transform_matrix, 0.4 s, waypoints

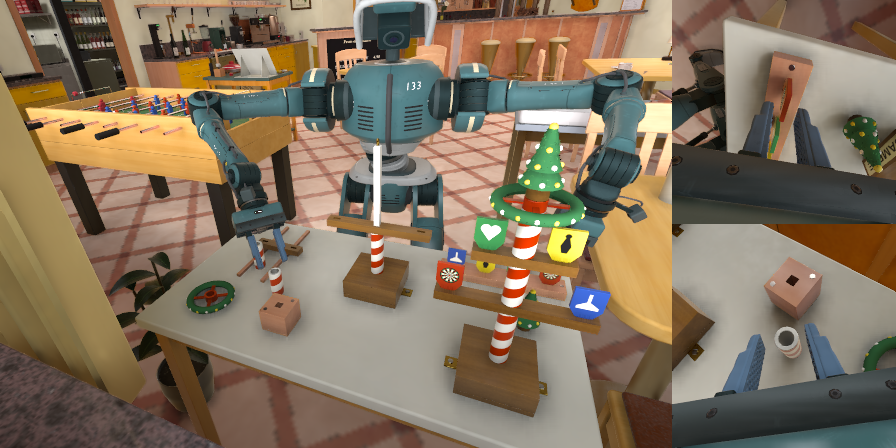R 529 -225 94, 57 42 -71, 60 -80 0, 43. L 442 376 89, -4 -20 -98, 98 -21 0, 23. Base. Camera 1142 64 550, -85 -19 -49, -19 98 -5
right matrix: 0.567 0.599 0.565 0.529 0.423 -0.801 0.423 -0.225 0.706 -0.001 -0.708 0.094; gripper: 0.043
left matrix: 0.202 0.979 -0.040 0.442 0.958 -0.206 -0.202 0.376 -0.205 0.003 -0.979 0.089; gripper: 0.023
base: 0.000 0.000 0.000

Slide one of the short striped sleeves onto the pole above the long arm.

right matrix: 0.600 0.533 0.597 0.539 0.377 -0.846 0.377 -0.218 0.706 -0.001 -0.709 0.058
left matrix: 0.202 0.979 -0.040 0.442 0.957 -0.206 -0.202 0.376 -0.206 0.003 -0.979 0.089
